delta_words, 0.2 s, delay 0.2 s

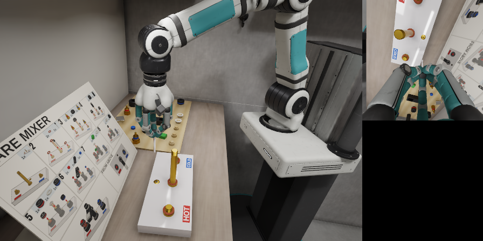R -56 334 532, 0 100 1, -76 0 65, 11, tips 0 -12 146, 12 -3 146, 8 11 146, -9 12 146, -13 -4 146. Base. Camera 501, 3 48 88, 100 -7 0

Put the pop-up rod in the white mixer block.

R right 14 down 10 near 67 tipnear 1 close 11t500510495i486504492m491487491r508488492l513505492 B500500500
